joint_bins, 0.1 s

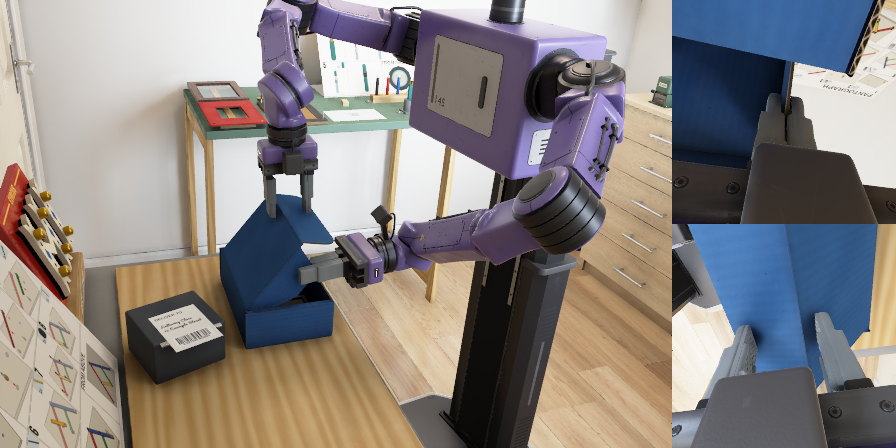R joints 104 17 70 92 -47 -89 15, 474 -6 197, -5 0 -100, 99 -15 -5, 53. L joints 73 41 55 119 -68 104 90, 502 123 138, 99 -8 -9, 8 100 -4, 6. Torso joints 832. Camera 911 955 677, -44 -79 -44, -89 46 5

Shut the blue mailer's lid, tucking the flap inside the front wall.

128 128 128 128 128 128 128 145 128 128 128 128 128 128 128 0 128
